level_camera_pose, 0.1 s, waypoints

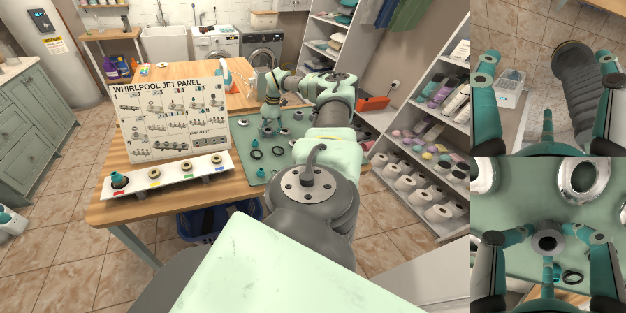R 156 527 692, 0 100 0, 17 0 -98, 48, tips 0 -31 146, 28 16 146, -28 16 146. L -440 296 75, 0 100 0, 51 0 86, 142, tips 0 82 147, 71 -41 147, -71 -41 147. Base. Head -59 45. Camera 557, 0 71 70, 100 0 0
R539632423500600500517500402048t500500500i500500500m500500500 L390574269500600500551500586142t500500500i500500500m500500500 B500500500 E500500

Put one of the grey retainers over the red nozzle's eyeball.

R539632423500600500516500401030t500512496i482490493m516490494 E502500
